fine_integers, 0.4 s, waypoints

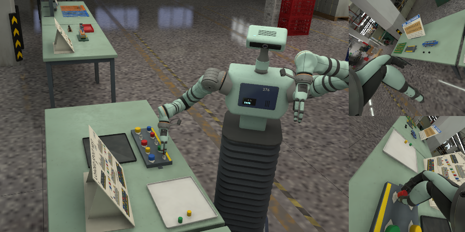R 257 -436 67, 0 -1 -100, 99 11 0, 13, tips 12 23 105, 18 49 106, 4 48 106. L 522 121 484, 0 0 -100, -100 0 0, 81, tips 13 10 103, 18 -89 104, 3 -90 105. Base. Camera 1806 -103 1056, -88 -16 -44, -20 98 4
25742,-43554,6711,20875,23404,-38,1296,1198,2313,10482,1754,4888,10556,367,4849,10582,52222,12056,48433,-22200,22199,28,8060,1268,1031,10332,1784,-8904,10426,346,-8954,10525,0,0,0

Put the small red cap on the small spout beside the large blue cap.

25980,-43378,5087,20875,23406,-46,0,1200,2914,10367,1765,4549,10437,383,4637,10423,52277,12064,48389,-22199,22195,25,8060,1268,1031,10332,1784,-8904,10426,346,-8954,10524,5,6,3
